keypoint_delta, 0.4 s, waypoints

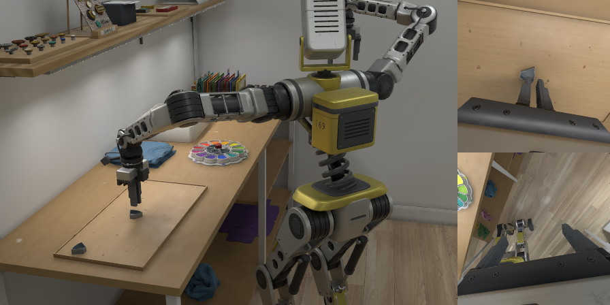R 424 434 2085, 0 100 0, 88 0 47, 110. L -305 750 1543, 0 100 0, 39 0 92, 12. Base. Camera 1588, -1 36 93, 100 2 0

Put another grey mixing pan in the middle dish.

L500523502497499500502499498 B500500500
